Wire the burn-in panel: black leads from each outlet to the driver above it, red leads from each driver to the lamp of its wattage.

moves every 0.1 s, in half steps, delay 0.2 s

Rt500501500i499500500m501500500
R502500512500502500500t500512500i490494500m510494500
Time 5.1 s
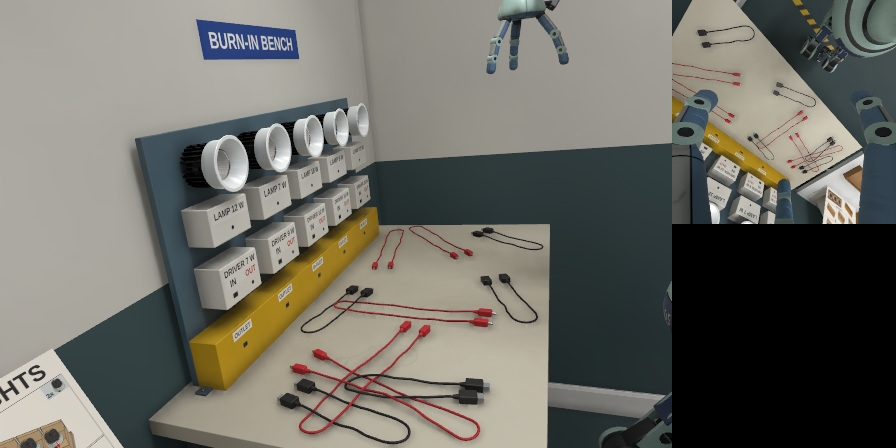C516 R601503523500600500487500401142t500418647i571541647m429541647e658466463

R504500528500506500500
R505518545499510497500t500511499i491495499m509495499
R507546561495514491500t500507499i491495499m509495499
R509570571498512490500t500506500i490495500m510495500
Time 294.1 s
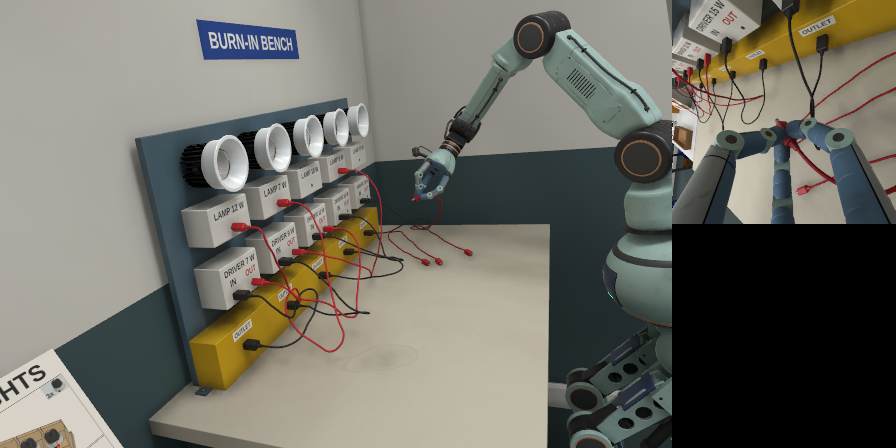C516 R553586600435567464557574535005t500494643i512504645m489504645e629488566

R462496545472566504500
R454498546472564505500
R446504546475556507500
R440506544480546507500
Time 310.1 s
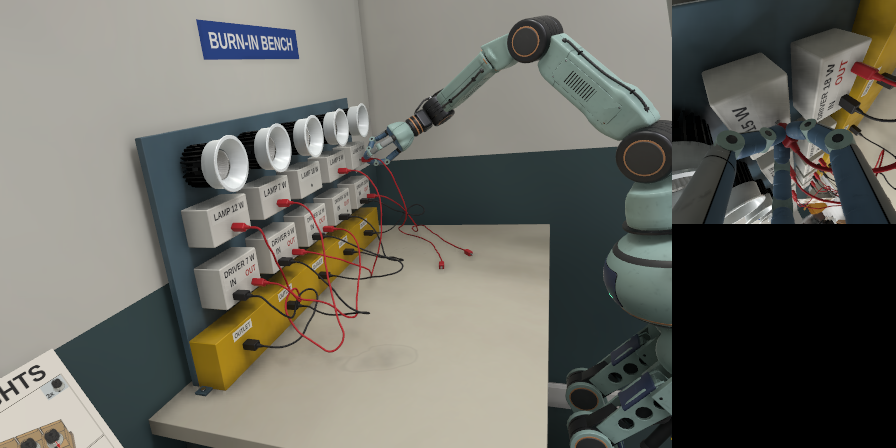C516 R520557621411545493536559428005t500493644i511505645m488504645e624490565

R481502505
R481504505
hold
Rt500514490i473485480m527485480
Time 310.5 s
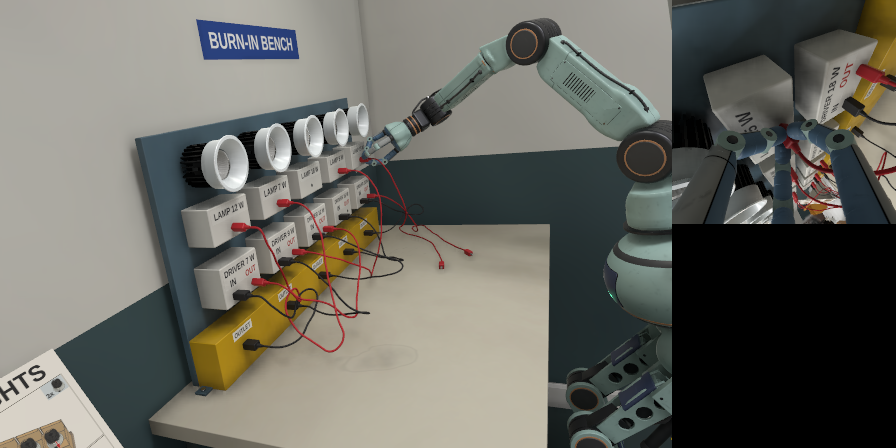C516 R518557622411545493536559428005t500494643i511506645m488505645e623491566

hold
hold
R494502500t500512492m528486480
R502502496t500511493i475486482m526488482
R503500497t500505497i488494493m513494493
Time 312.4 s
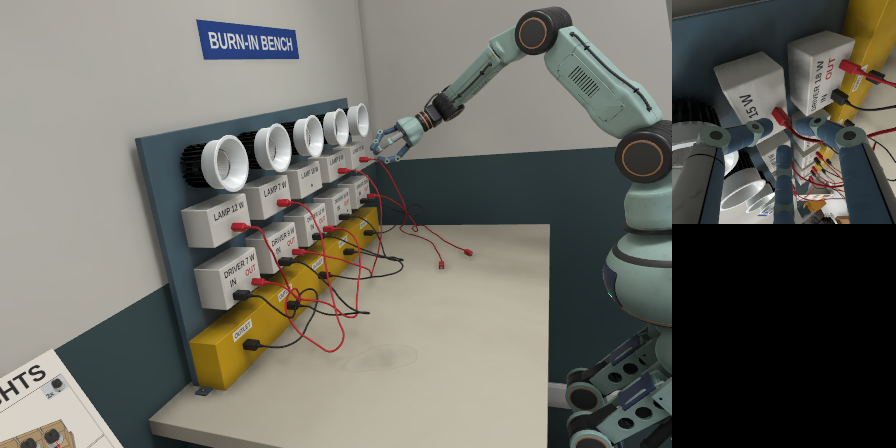C516 R529554620411545493536560428028t500478646i519511646m481511646e629486563

R553542438535456489500
R545556434542446487500
R537558438541440489500
R532560440537438494500
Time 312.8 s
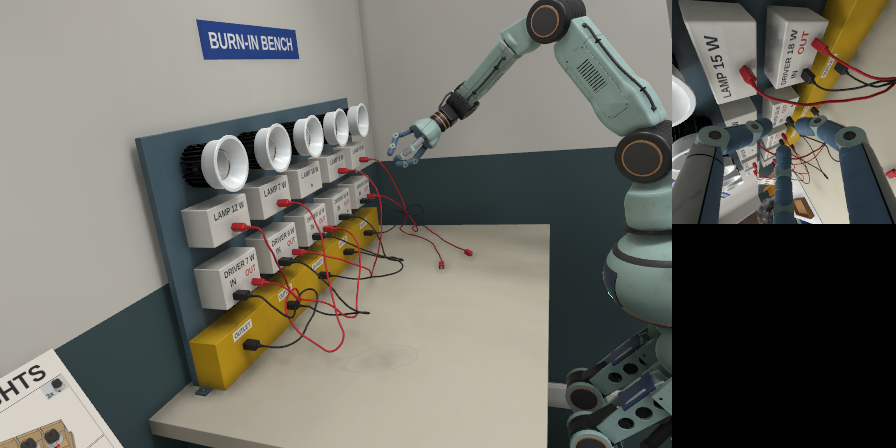C516 R540558610416552485551568447029t500477646i519511646m480511646e634481558

R530564443534436497500
R527562446531436498500
R525564446529434499500
R524564447525432502500
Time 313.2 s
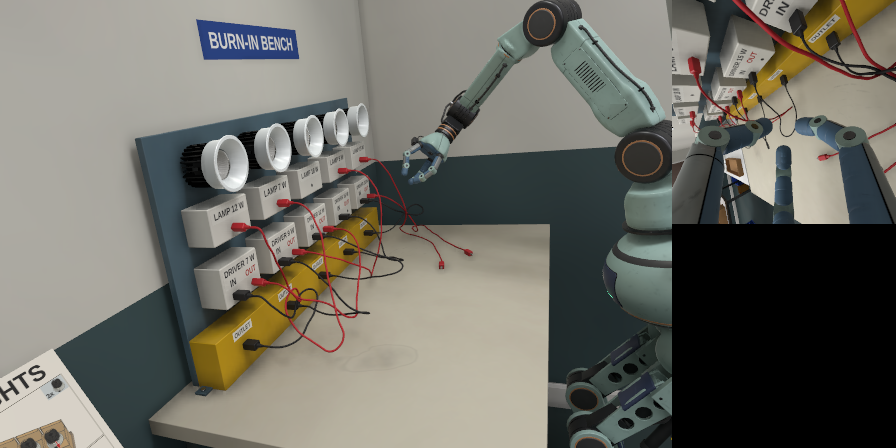C516 R548573594432564464568574502029t500477646i519511646m480511646e632482559

R524566449520432504500
R522570448515432506500
R522572448512432507500
R518572451508436508500
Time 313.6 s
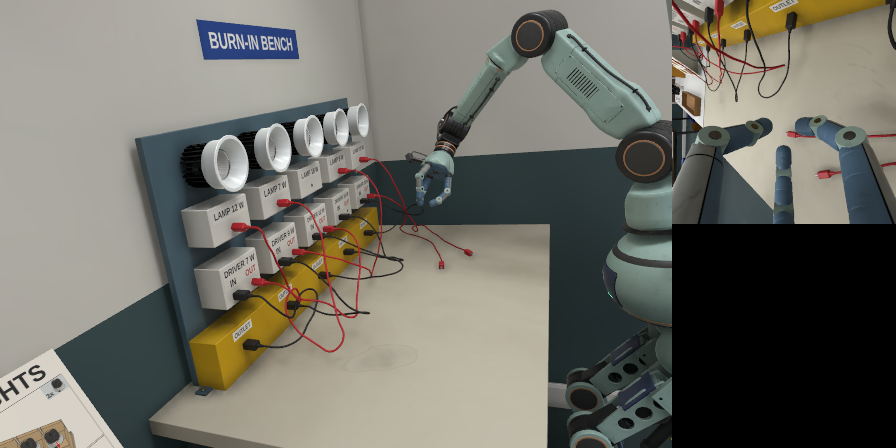C516 R554588582454570446552571547029t500477646i519511646m480511646e626487563

R516572457504444506500
R514566467500458504500
R510556476497472501500
R506544485496486498500
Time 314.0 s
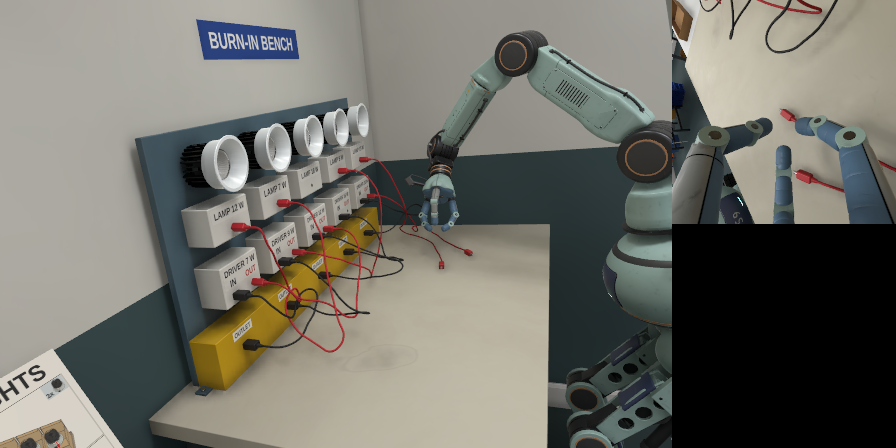C516 R559604571477571433521570568029t500477646i519511646m480511646e617497567

R503530493
R501516498498498499500
hold
hold
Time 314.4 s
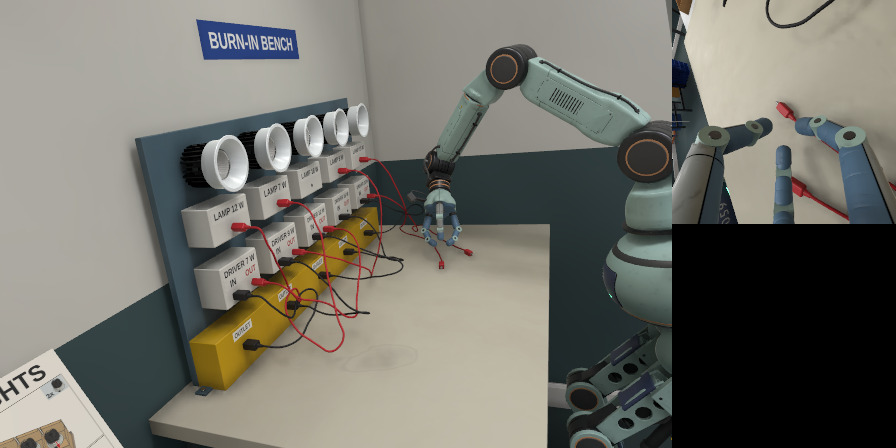C516 R561612569484569430515572568029t500477646i519511646m480511646e612504570

R494506478
R489514459501502498500
R487516453
R488516456
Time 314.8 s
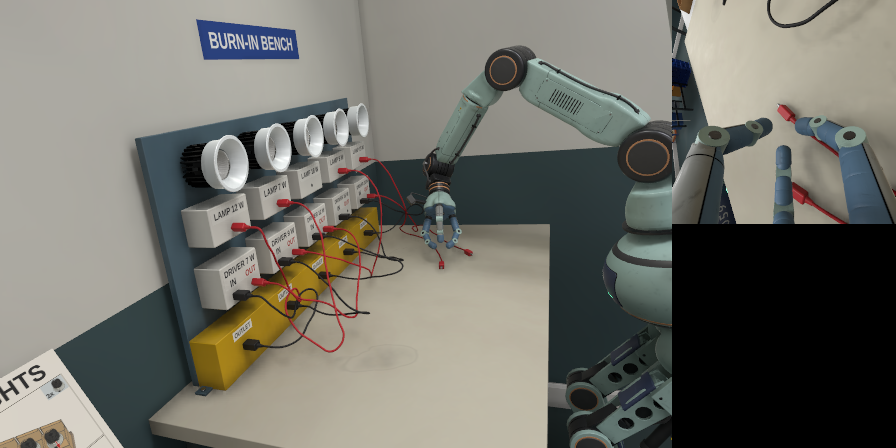C516 R560613565484569429515572568029t500477646i519511646m480511646e611505570

R491522470
R496528483
R498526495
R499520497
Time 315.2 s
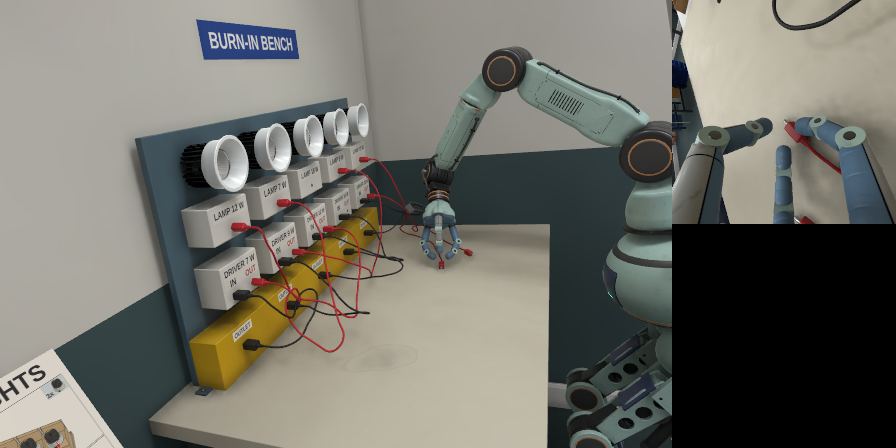C516 R557618558485570430515572568029t500477646i519511646m480511646e608505566

R500514500
R500510500t500504500i496498500m504498500
R500506500
R500506500
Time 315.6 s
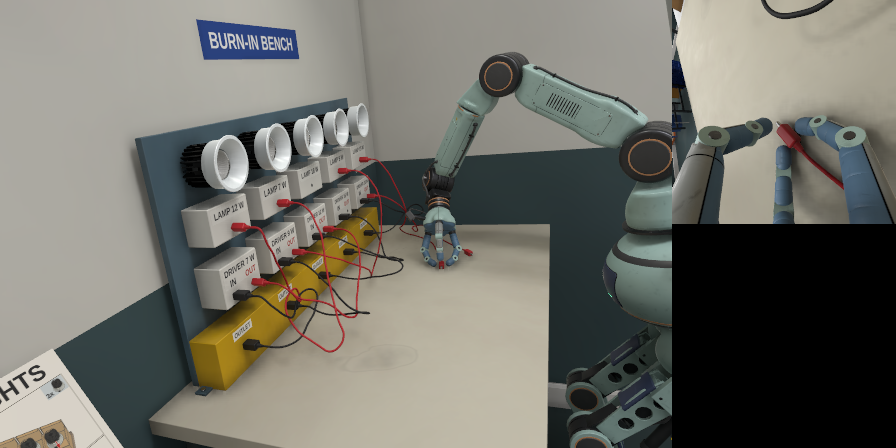C516 R557622557484569430516572568029t500478646i519511646m480511646e606508567

R500508500t500504501i496499501m504499501
R500508500t500504501i497499501
R500510500t500504500i496500501m504500501
R500510500t500506500i496500501m505501501
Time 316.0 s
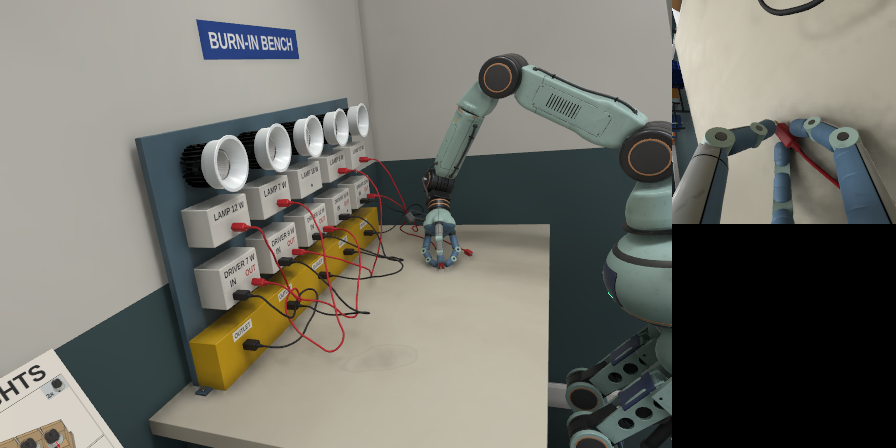C516 R557622557484569430516572568019t500482646i515507646m484507646e606509567

R499512497t500503498i497502499m504502499
R499512497t500512494i486497493m514497493
Rt500520488i476492484m524492484
R499510497t500524485i472489480m528490480
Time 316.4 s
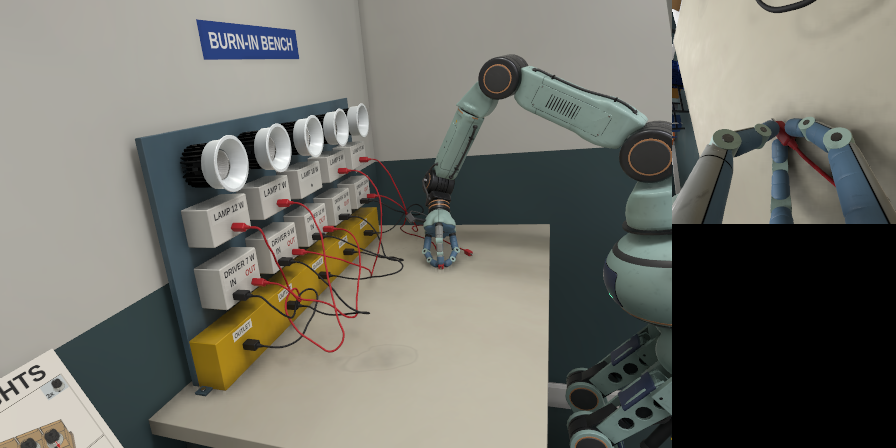C516 R557623558484569430515572568012t500485647i513502646m487502646e606510568

hold
Ri473490481
R500502500t500522487
R500492500
R500474500
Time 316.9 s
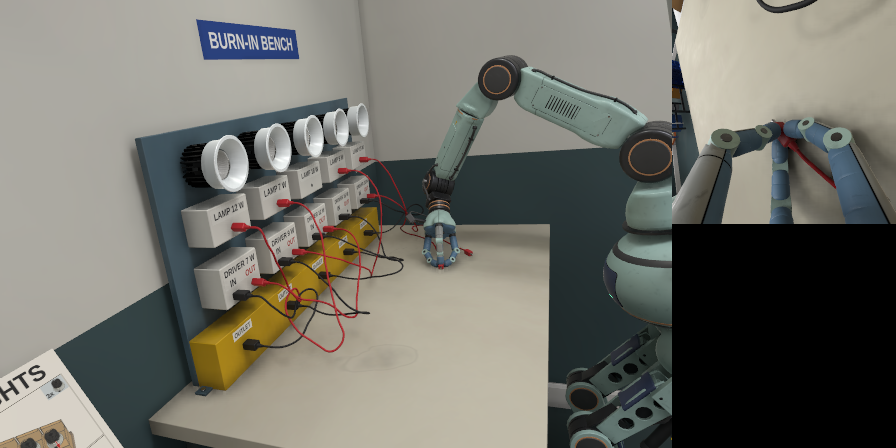C516 R557623557484569429515573567008t500488645i512502645m488502644e605510568

R500456500t500515490i472488479m528489479
R501444498t500514492m529488479
R500442500
R500464500
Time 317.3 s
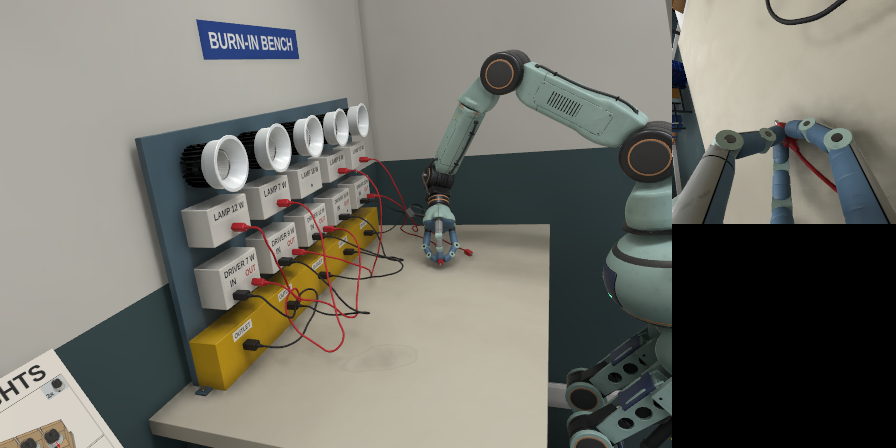C516 R557618557484569430515572568005t500493643i512503645m488503645e607506566

R500488500t500513492i471488478m529489478
hold
hold
hold
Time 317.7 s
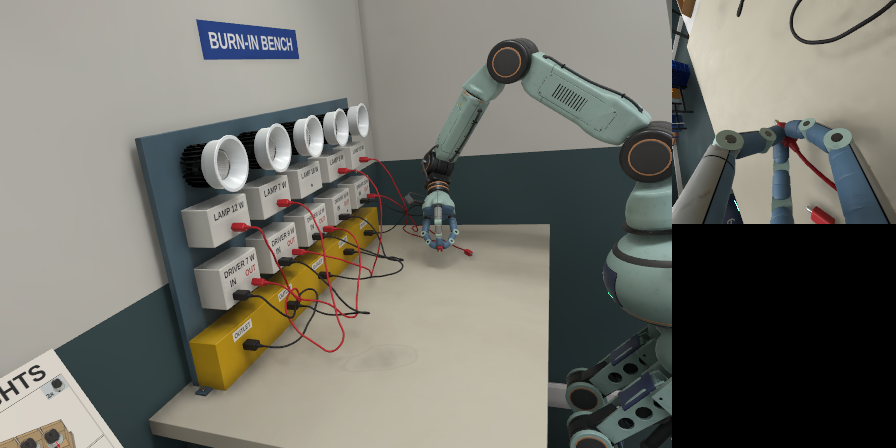C516 R557610557484570430516572568005t500493643i512503645m488503645e610501564

R490480509500506504500
R480462517501516507500i470489478m530489478
R475456524498532504500
R469458528494550500500
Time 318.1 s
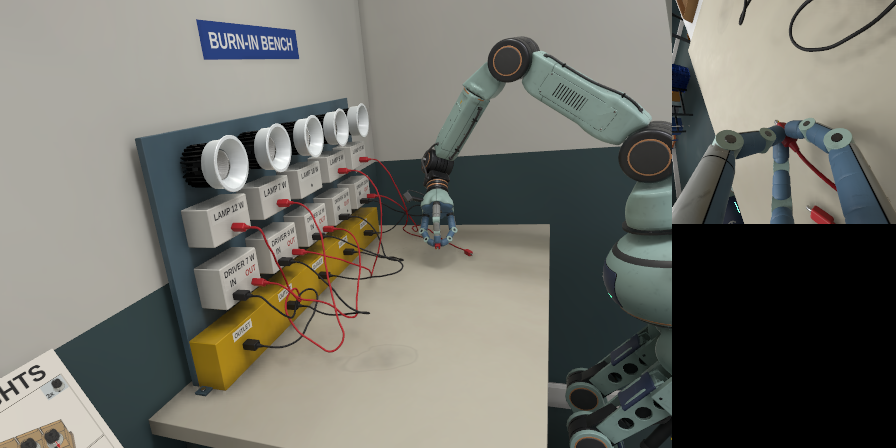C516 R555607558481570431516572568005t500493643i511503645m488503645e611500564

R464462528488562497500t500512493i470489477m531490477
R463468530482566497500
R466474529476566494500
R466476529474566494500
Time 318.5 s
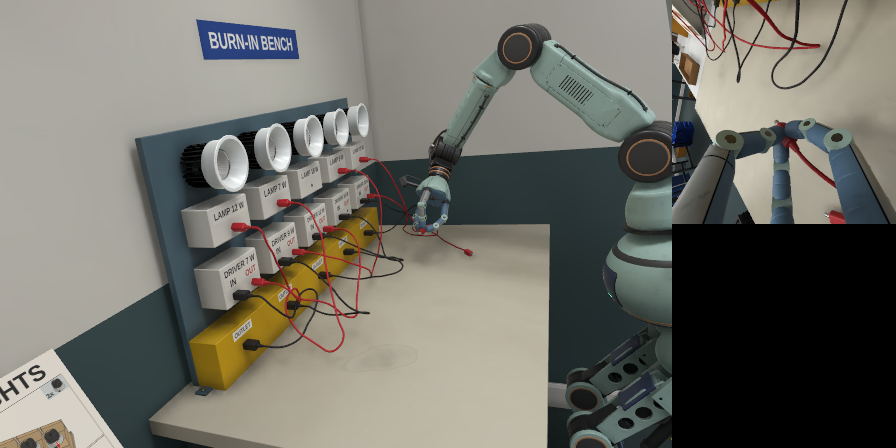C516 R549599564459567438537574555005t500493643i511503645m488503645e617493562

R464478528473566493500
R462480527470566494500t500511494i469490477
R460482527469564496500
R458482528467562495500m532490476
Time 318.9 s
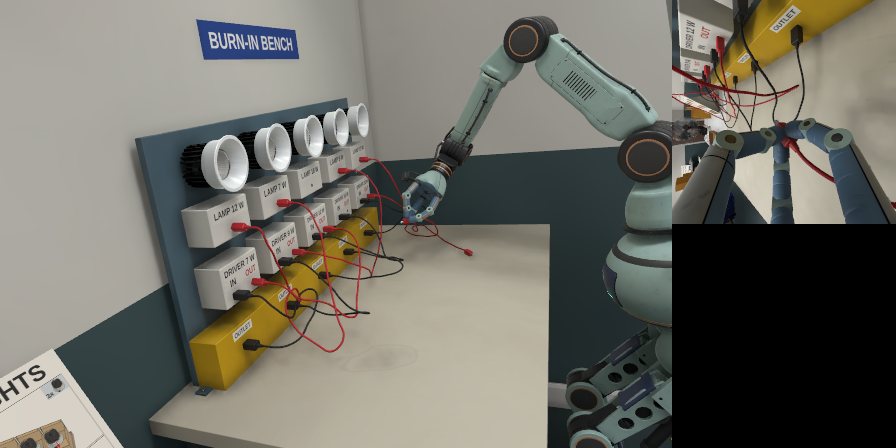C516 R539593571432558455561579509005t500493643i511503645m488503645e620490560

R453484528465562496500
R449486528464560498500i469490477
R445488527465554500500t500510494
R443490526468546504500i469491477m531491477
